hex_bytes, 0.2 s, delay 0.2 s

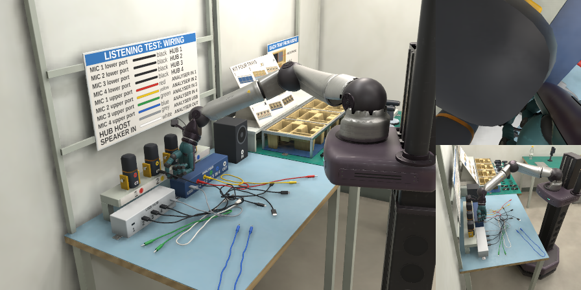R -206 622 1377, -63 32 -70, 18 95 27, 0, tips 17 37 107, 19 52 108, 6 45 63, -10 43 56, -22 42 51. Base. Camera 729, -2 35 94, 100 4 0

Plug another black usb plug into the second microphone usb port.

83E7FE809800800800FFF800800800800800800800800800800800800800800800800800800
